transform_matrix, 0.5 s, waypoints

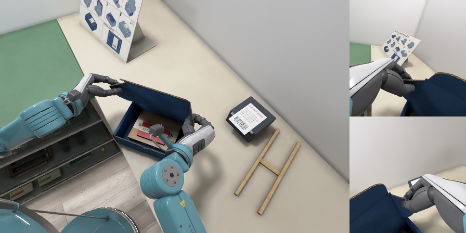R 592 -100 172, 60 62 -50, 72 -70 0, 0, tips 14 39 124, 19 51 125, 4 53 125. L 532 149 171, 75 -43 -51, -49 -87 1, 6, tips 15 -38 124, 21 -53 125, 4 -63 125. Base. Camera 340 -219 644, 41 30 -86, 62 -78 2
right matrix: 0.344 0.718 0.605 0.592 0.358 -0.696 0.623 -0.100 0.868 0.002 -0.497 0.172; gripper: 0.000; thumb: 0.014 0.039 0.124; index: 0.019 0.051 0.125; middle: 0.004 0.053 0.125
left matrix: 0.445 -0.491 0.749 0.532 -0.245 -0.871 -0.426 0.149 0.861 0.007 -0.508 0.171; gripper: 0.006; thumb: 0.015 -0.038 0.124; index: 0.021 -0.053 0.125; middle: 0.004 -0.063 0.125
base: 0.000 0.000 0.000

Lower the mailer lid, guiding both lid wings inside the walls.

right matrix: 0.346 0.716 0.607 0.592 0.356 -0.699 0.621 -0.100 0.868 0.002 -0.496 0.172; thumb: 0.017 0.057 0.117; index: 0.020 0.039 0.120; middle: 0.004 0.047 0.122
left matrix: 0.446 -0.491 0.749 0.532 -0.245 -0.871 -0.426 0.149 0.861 0.007 -0.508 0.171; gripper: 0.000; thumb: 0.017 -0.051 0.120; index: 0.020 -0.043 0.123; middle: 0.004 -0.058 0.124
base: 0.000 0.000 -0.001
